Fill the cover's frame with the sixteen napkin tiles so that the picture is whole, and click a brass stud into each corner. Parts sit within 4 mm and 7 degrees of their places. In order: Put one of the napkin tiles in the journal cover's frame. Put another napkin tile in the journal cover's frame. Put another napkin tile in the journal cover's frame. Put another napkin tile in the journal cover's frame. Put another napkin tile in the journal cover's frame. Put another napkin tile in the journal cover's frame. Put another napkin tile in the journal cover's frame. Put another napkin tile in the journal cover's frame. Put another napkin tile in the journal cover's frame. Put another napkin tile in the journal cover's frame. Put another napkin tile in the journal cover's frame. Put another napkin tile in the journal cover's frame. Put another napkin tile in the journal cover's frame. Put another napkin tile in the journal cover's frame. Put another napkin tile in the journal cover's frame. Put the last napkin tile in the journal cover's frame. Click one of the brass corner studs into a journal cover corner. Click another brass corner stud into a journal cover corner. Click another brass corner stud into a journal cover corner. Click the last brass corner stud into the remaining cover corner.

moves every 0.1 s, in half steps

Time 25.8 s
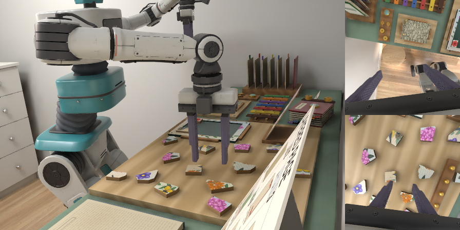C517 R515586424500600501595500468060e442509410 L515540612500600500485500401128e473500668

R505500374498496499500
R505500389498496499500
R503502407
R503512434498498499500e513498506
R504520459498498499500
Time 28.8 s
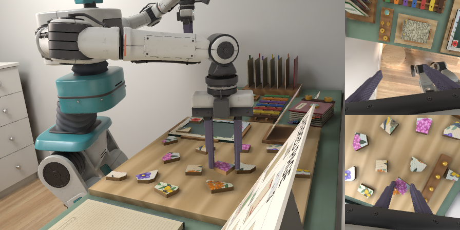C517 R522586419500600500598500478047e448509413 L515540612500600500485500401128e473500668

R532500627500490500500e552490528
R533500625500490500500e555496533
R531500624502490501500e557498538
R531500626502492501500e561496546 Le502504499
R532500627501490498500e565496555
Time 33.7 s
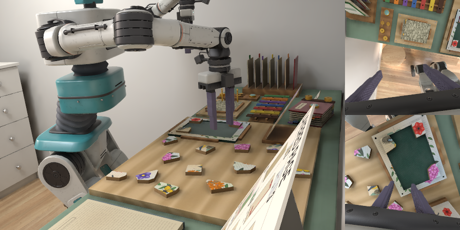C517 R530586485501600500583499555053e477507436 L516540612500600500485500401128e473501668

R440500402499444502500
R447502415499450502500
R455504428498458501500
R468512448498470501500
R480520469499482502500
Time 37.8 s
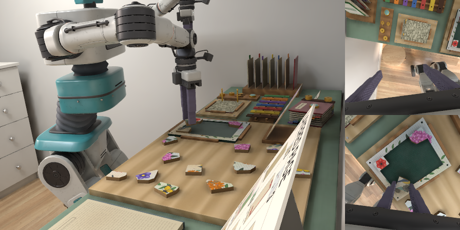C517 R507587507500600500524500403040e478505438 L515541612500600500485500401128e473501668

R490498547500576500500e522496536
R490500539500566500500
R494510527500548500500
R497516518502528501500
R498518508502514501500
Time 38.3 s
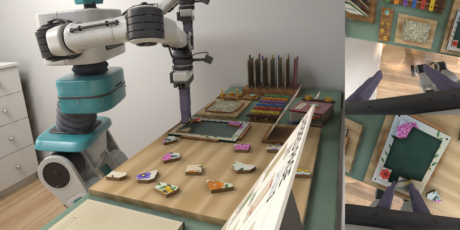C517 R505589516500600500478500402040e482505445 L516540612500600500485500401128e474501668

R499516502
hold
R500502500
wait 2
R501502498
R501504498498500499500
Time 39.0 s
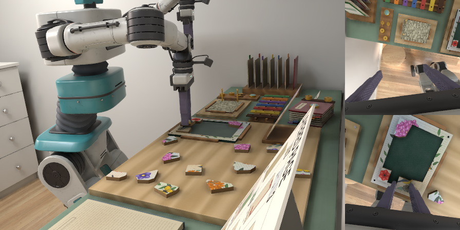C517 R505591516500600501477500403040e483507445 L516540612500600500485500401128e474501668

R501506498
R500508500
R500510500
R500508500
R500506500
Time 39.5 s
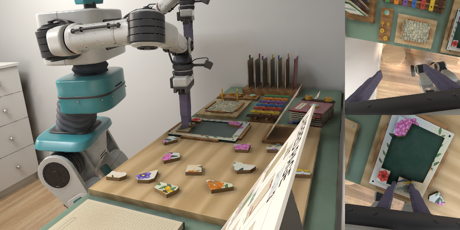C517 R505593515500600500477500403040e483508446 L516540612500600500485500401128e473501668

R498502499
hold
R498500499500500500510
R498500499500500500506
hold
hold
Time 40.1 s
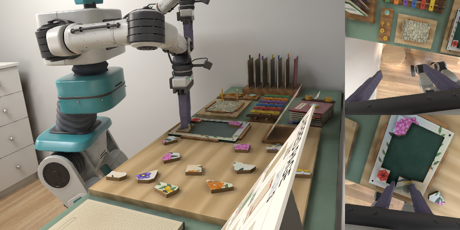C517 R504593515500600500477500403047e483508446 L515540612500600500485500401128e473501668

hold
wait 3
R500490500
R501478496500502500518
R497472476500512500500
R492472450500526500500
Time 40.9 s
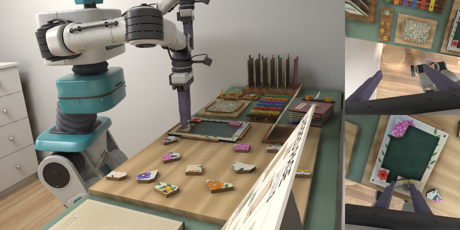C517 R504589513500600500473500404046e481506443 L516540612500600500485500401128e473501668

R488480417500546500500
R484494388500560500500
R481500377500566500500
R481500377499566502500e408500418
R481500377499566502500e403498429
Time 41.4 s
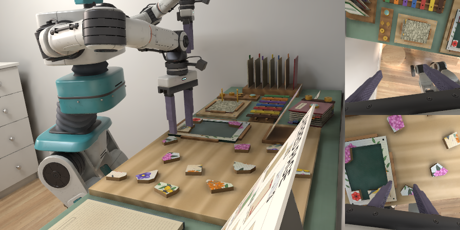C517 R499586484500600501427501432064e460505421 L516540612500600500485500401128e473501668

R481500377499566502500
R482502375498566501500
R482502375498566501500
R481500377498566499500
R483500378498566499500
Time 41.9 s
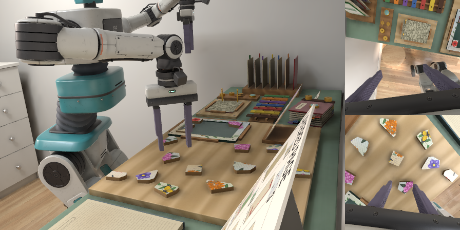C517 R494587449500600501400500491064e432509407 L516540612500600500485500401128e473501668

R483500378499566502500
R482500380499566502500
R483500392498558501500
R486502408498548499500
R493510435498534499500
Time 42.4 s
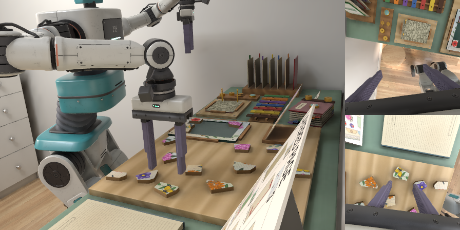C517 R489587418500600501412500547064e415512405 L515540612500600500485500401128e473501668

R495520461498522501500
R497522482498510501500
R499518496
hold
R502502501
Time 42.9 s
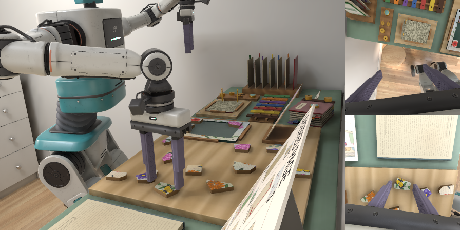C517 R488591413500600500417500556064e414512405 L515540612500600500485500401128e473501668

hold
hold
R500510500
R498518501501500498500
R498518499
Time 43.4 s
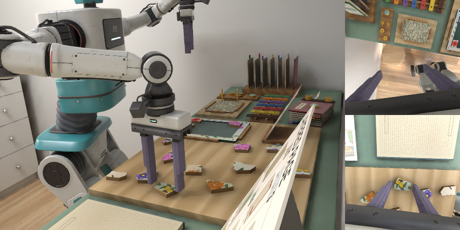C517 R488593413500600500417500556064e414513405 L516540612500600500485500401128e473501668

R500512500
R500506500
R500504500500500500460
R500502500500500500460
R500500500500500500460
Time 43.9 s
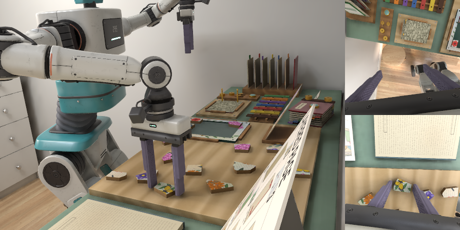C517 R488595413501600500417500556064e414513405 L515540612500600500485500401128e473501668

hold
hold
R500500500500500500460
R500498500500500500490
R500488500500500500490
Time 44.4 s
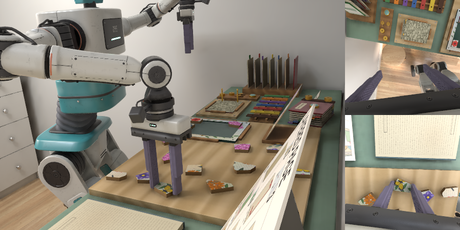C517 R488595413501600500417500556051e414513405 L516540612500600500485500401128e473501668

R501476502500498500490
R508468515500484500500
R518464531500464500500
R529474550499440502500e539484501 Le500502500
R538486566499420502500
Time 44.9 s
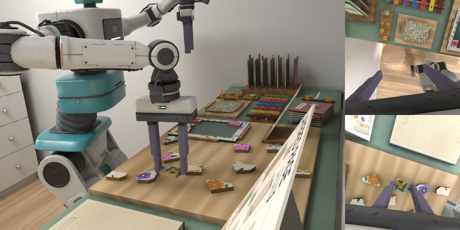C517 R493587421500600500403500523051e418511406 L515540612500600500485500401128e473501668

R543494572500414500500
R541500573502412499500
R542500574502412499500
R542500574500412500500e569484519
R542500574501410498500 Le498498501
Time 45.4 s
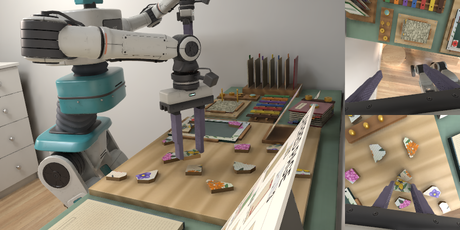C517 R505587442500600500419500441051e437507409 L516541612500600500485500401128e474501667

R543498572501410498500
R542500574501412498500
R542502574502412501500
R542500574502412501500
R541500571501412498500
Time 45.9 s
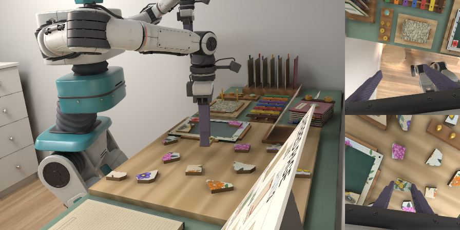C517 R517587462499600500492500400051e456505418 L516540612500600500485500401128e473500668

R541500571501412498500
R542500574500410500500
R542500574501410498500
R541500571501414498500
R537500564501422498500
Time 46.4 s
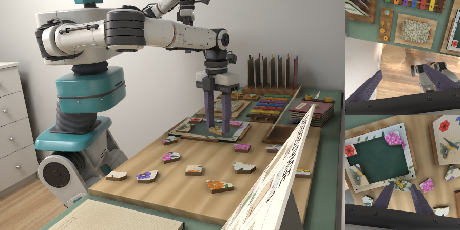C517 R529587482500600500569500428051e473507431 L515540612500600500485500401128e473500668

R532500554500434500500
R522508538500452500500e527504535
R514516523502470499500e516504522
R507518511502486499500
R501516502
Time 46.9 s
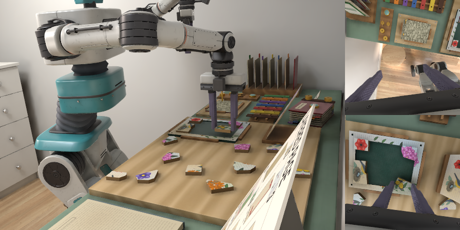C517 R533590490500600500589500454051e479508440 L516540612500600500485500401128e473500668

hold
hold
R501500498
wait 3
R499502498
R497506497
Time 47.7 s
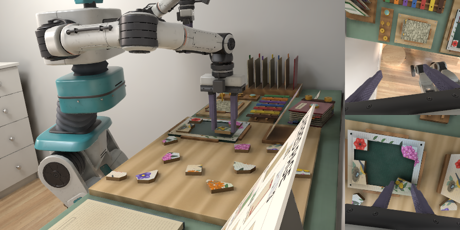C517 R533591490500600500589500454051e479509439 L516540612500600500485500401128e473500668

R499508498
R501508498
R500510500
R500510500
R500508500
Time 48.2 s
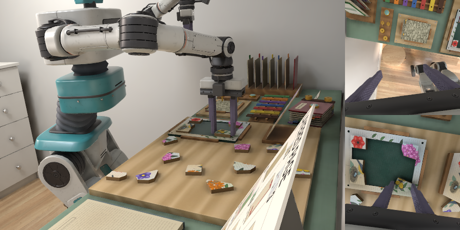C517 R533593489500600500589500454051e479510439 L516540612500600500485500401128e473500668

R500504500
R501502498
hold
hold
R501500498500500500510
R501500498500500500506
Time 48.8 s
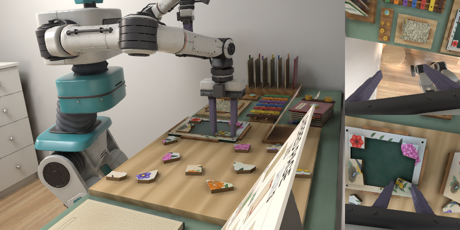C517 R533594489500600500589500454051e479510439 L516540612500600500485500401128e473500668

hold
hold
hold
hold
hold
hold
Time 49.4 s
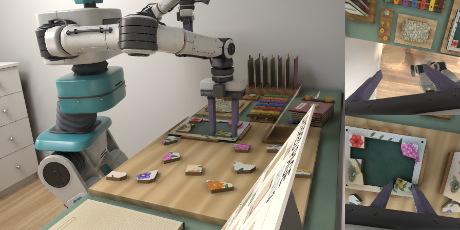C517 R533594489500600500589500454057e479510439 L516540612500600500485500401128e473500668

R500490500
R496478499500500500503
R479468485
R459464469500498500500
R428476447500496500500
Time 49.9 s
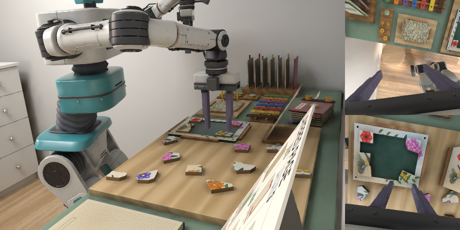C517 R526587484501600500589500455060e475507434 L516540612500600500485500401128e473500668

R404492429499496502500
R396500422499496502500
R394500422499496502500
R394500422499496502500
R394502422499496502500
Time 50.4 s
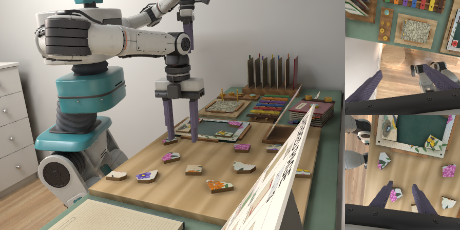C517 R497586463501600500591499459060e447508412 L516540612500600500485500401128e473500668

R392502421499496502500
R395500420499496502500
R395500420499494502500
R396502422
R404502429499496504500
